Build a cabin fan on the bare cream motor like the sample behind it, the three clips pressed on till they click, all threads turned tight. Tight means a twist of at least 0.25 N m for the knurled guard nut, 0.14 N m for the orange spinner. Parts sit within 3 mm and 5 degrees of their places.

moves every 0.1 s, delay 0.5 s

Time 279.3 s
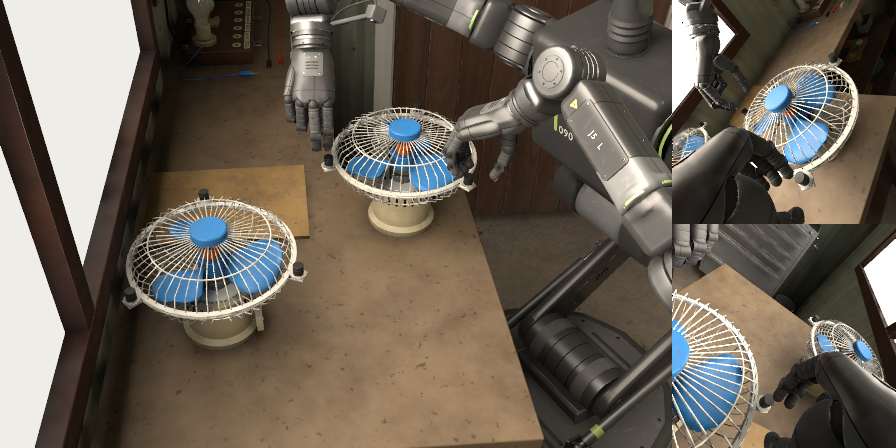C540 R494676511500600500498500400031t514524624i524569625m507570625r490540566l479539560e514644608 L554675487500600500585500448030t515475625i521431625m504431625r488430621l473428609e604654406

R502501499 L501506500
R502503500 L501505500
R501505500 L501506500
R501506500 L502508500i500499501
R501509500 L502510500
R501511501 L501512499i500497501
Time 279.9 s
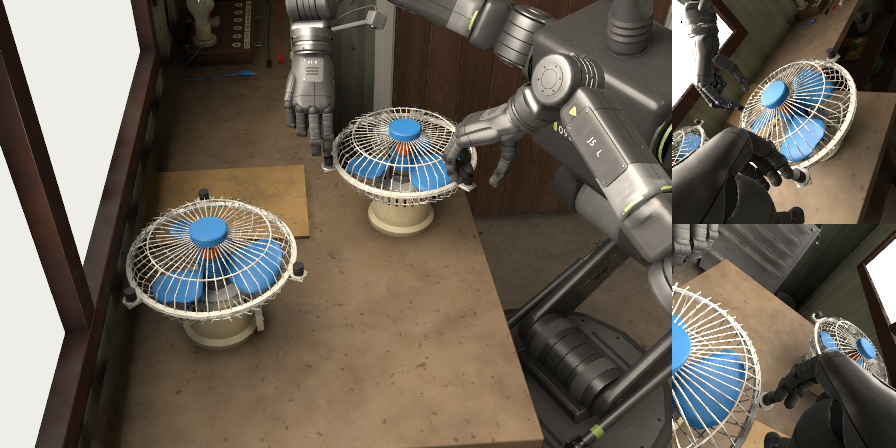C540 R493679511500600501498501400031t514524624i524569625m507570625r490540566l479539560e514645608 L554678487500600500585500448030t515475625i521431625m504431625r488430621l473428609e604656405

R500512501i500502501 L501514499
R500514501 L502516499i500496502
Li500495502
Ri501503501 Li500494503
Ri501504502
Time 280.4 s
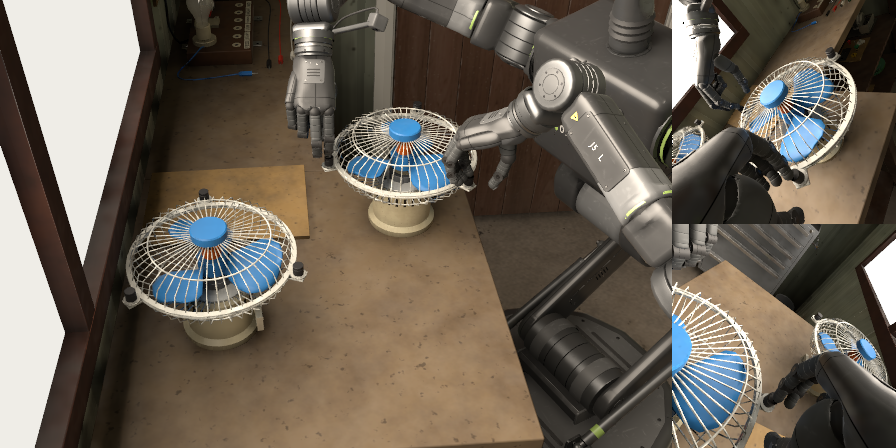C540 R494679511499600499498499400030t514524624i523568625m507570625r490540566l479539560e514646608 L554680487498600501586502448029t515476625i521433625m504431625r488430621l473428609e605657405

Li500493503
Ri502505502 Li500492503
R500512502i502506502 L502514499
R500509502 L502511498496500495500i501491503
R500506502i502506502 L502507498
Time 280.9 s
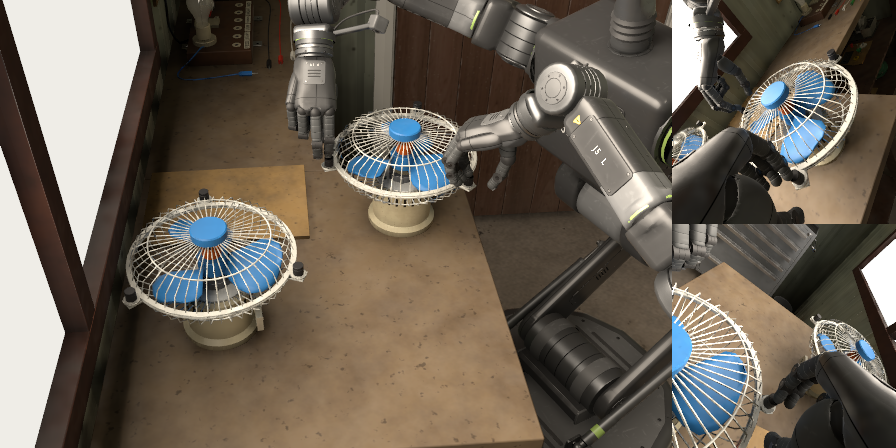C540 R494680510499600497498497400030t514524624i523567624m507570625r490540566l479539560e514647608 L554680487496600503586505448029t515476625i521434624m504431625r488430621l473428609e605658404

R500503501i502506502 L501504499i501491503
R500500501i501506502 L501501500i500491502
R501497500 L501499500
R501495500 L501497500
R501493500501500500500 L501494500i500493500
R502489501i499497499 L501493500i500499499
R504485501500499500500i499496498 Li500505499
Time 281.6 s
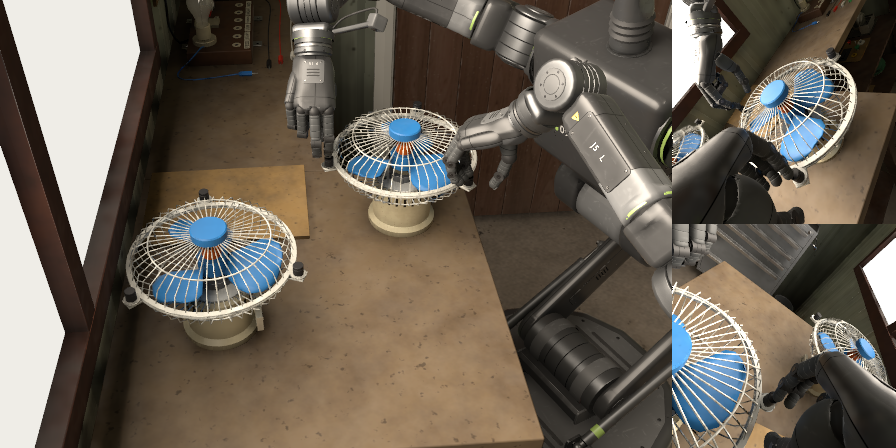C540 R494679511500600499498499400031t514524624i524569625m507570625r490540566l479539560e514647608 L554679487499600501586502448030t515476625i521432626m504431625r488430621l473428609e604657405

R509481507500496500500i499496499e503492501 Li500507499
R517478516500492500500e507493510 Le502498499
R527479526500490500500i500499500 Li500503499
R535482533500488500500
R539488538501487500500
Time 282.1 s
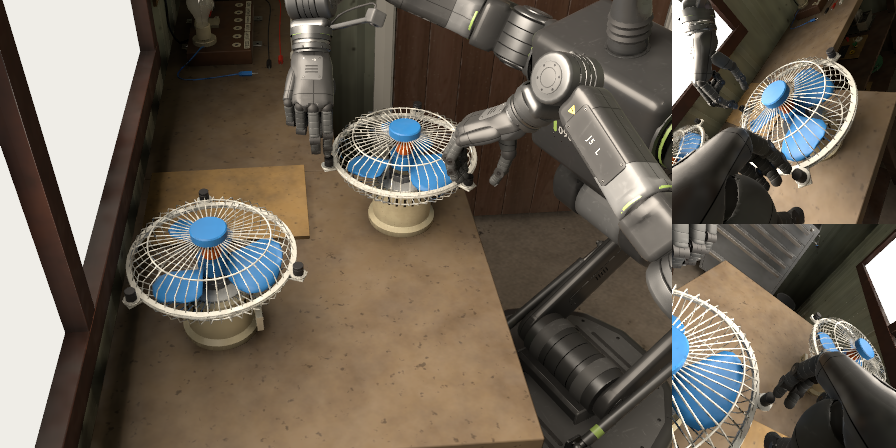C540 R493677511500600501498501400033t514524624i525574627m507570625r490540566l479539560e514645607 L554677487501600499586499448034t515476625i521423627m504431625r488430621l473428609e603655406

R541492540501486500500
R542497540501487499500e519511533
R541501539500487499500e520511530
R542505539500486499500
R541509539500486500500
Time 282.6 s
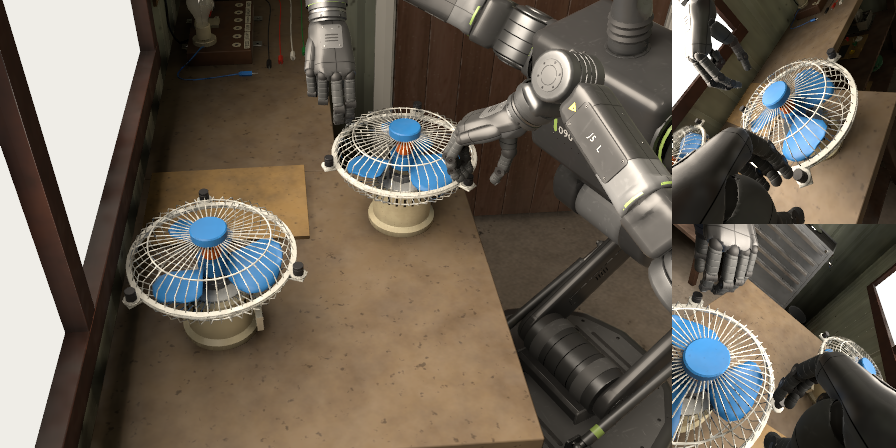C540 R503668520500600500511500401031t514524624i524569625m507570625r490540566l479539560e518644614 L554677487501600499586499448030t515476625i521431625m504431625r488430621l473428609e604654406

R536514535501488500500
R528519526501490499500
R518521515501492499500
R509518507
R503511501
